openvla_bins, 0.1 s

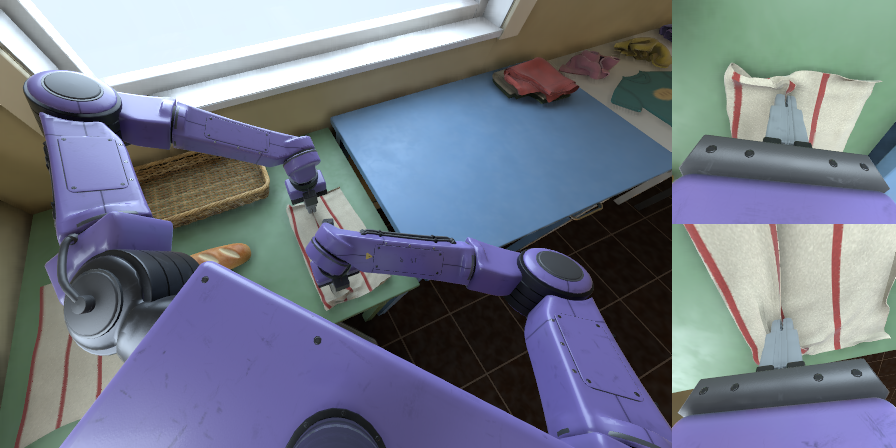R 2 138 622, 4 46 89, 94 -32 12, 2. L -72 -49 721, 4 46 89, 94 -32 13, 2. Base. Head 26 62. Camera 1425, 0 -47 -88

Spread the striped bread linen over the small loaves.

127 127 125 127 127 129 13 126 127 125 128 127 129 7 128 128 128 128 128
